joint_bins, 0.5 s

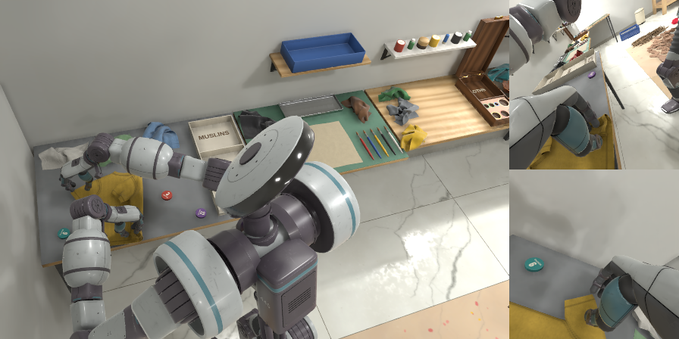R joints 68 -2 -53 55 47 -56 -15, 822 219 63, 1 1 -100, 58 81 1, 35, tips 21 30 153, 30 86 154, 6 86 155. L joints 32 31 -24 103 68 -86 -61, 552 147 34, 0 1 -100, 3 100 1, 16, tips 22 -40 153, 30 -77 155, 6 -77 155. Torso joints 524. Base. Camera -303 412 1531, 43 -44 -78, -61 -79 10

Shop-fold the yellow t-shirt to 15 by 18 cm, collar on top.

128 128 128 128 128 128 128 76 128 128 128 128 128 128 128 128 128 138 133 128 120 142 116 109 71 128 136 128 128 121 128 128 121 128 128 128 128 128
